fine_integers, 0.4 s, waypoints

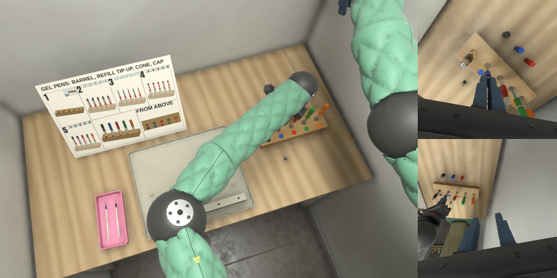R 993 -385 413, -30 -8 -95, 28 -96 0, 30. L 848 -185 127, 0 0 -100, 45 -89 0, 4. Base. Camera 534 220 1068, 34 -14 -93, -38 -92 0
99317,-38492,41347,30341,4335,-4801,2957,84808,-18538,12732,30569,7232,11,420,0,0,0

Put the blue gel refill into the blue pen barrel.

99299,-38554,41339,30342,4335,-4798,2957,84843,-18542,12831,30586,7166,-5,1820,1,-59,-5
